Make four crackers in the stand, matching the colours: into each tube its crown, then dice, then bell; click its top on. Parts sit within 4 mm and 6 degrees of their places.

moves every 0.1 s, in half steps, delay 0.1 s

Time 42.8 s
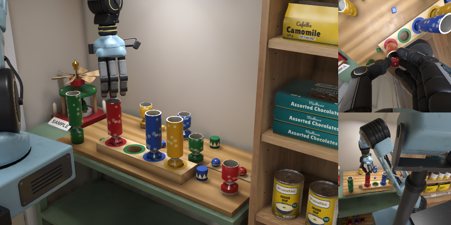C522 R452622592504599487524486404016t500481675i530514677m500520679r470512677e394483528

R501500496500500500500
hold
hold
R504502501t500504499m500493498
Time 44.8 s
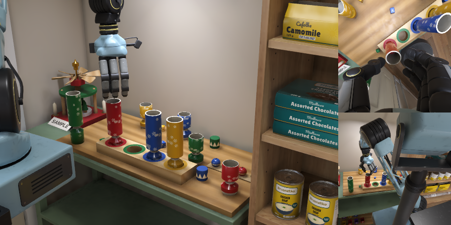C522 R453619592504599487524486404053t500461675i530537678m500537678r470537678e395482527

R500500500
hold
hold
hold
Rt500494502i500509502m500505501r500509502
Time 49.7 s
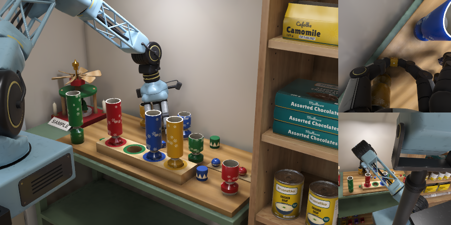C522 R490669634517598498498498400016t500478675i530618663m500517677r470617664e413534567

R501478498500498500500i500492506r500492505
R501452498500494500500t500507498i500492505m500489496r500492505
R502420492500488500500t500508498i500492505r500492505
R503398482499484502500i500492505r500492505
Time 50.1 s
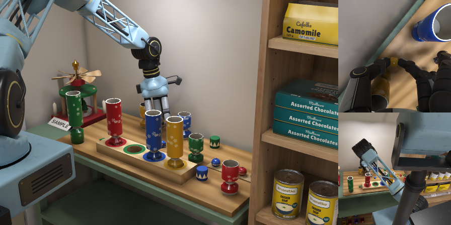C522 R490661633518598499503498400015t500478675i530607670m500517677r470606671e412528564

R506386466499480502500i500492505r500492504
R508388450500476500500
R510402432498474499500t500506498m500490497r500496502
R512414418498474499500i500499500m500491497r500496502
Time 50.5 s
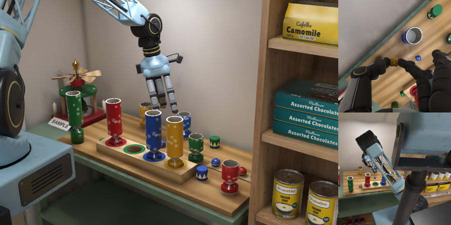C522 R492641625518598502517499401015t500478676i530600675m500517678r470599675e412513556

R516428403498472501500t500505498m500492497
R517440392499472502500t500504498i500499500m500493497
R519456387499472502500i500498500m500494498r500500499
R518468384498472499500i500499500m500493497r500502499
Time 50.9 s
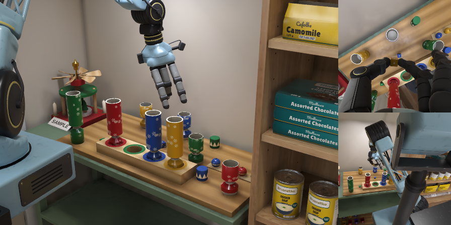C522 R495626602517598506538499408016t500478675i530597675m500517678r470595676e416488536

R518476382498472499500t500506498m500490496
R519478380498474501500t500508498i500499500m500488496r500501500
R521480379498474501500i500498501m500488496r500498501
R519482378498474501500
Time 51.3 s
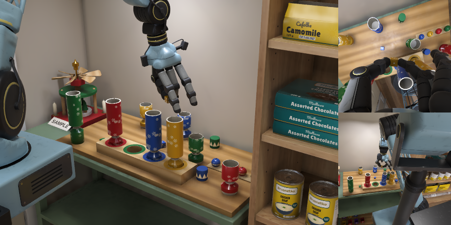C522 R499621578516598509556499417015t500478676i530596675m500517678r470597676e422475518

R517484380499476502500
R518486384499480502500t500506498m500490496
R514502410498484499500t500505498m500492497r500499500
R509520442498490499500
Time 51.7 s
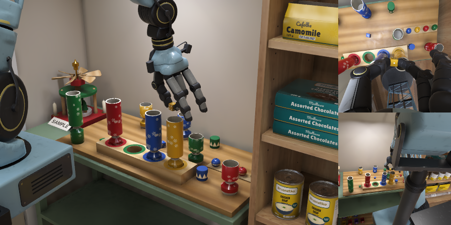C522 R502619555514598511568499427015t500478676i530595676m500517678r470595676e428467502

R504524474t500504498m500493497
R503512490499498502500i500501500r500501499
Rt500505498m500491497
Rt500507498m500489496r500501500
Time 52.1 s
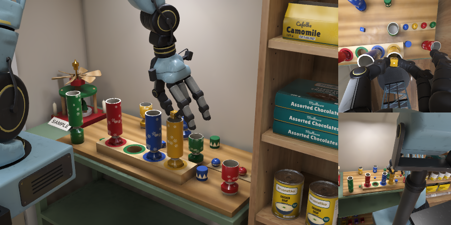C522 R503622551513598511570499428016t500478675i530596676m500517677r470595676e431467502

Ri500499500m500490496
R501502498t500503499m500496499
R499504496t500499500i500501500m500501500r500499500
R499504496i500501500
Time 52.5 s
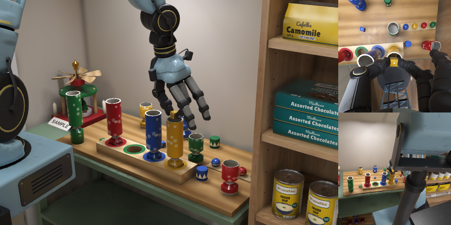C522 R503623551513598511570499428017t500478675i530596676m500518678r470595676e431467502

Rt500499500m500501500
Rt500499500
Rt500497500i500501499m500503500r500502499
Rt500493500i500508496m500508500r500509496
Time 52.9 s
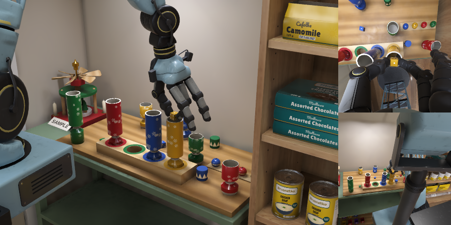C522 R503623551513598511570499428020t500476676i530596676m500519678r470595676e431467502

Rt500490500i500517490m500511500r500516492
Rt500493500i500516490r500517490
Ri500516489r500516489
Ri500513490r500514490
